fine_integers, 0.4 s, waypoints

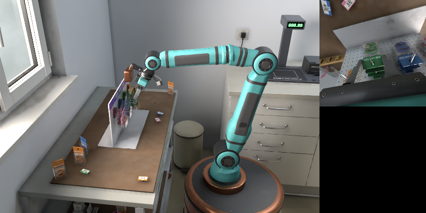R 568 80 1012, 42 4 -91, -9 100 0, 49. Camera 76 1535 1768, 21 -85 -48, -97 -24 -1
56811,7951,101231,-1236,27004,251,4877

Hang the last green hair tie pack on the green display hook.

57044,7979,101213,-1234,26994,252,6977
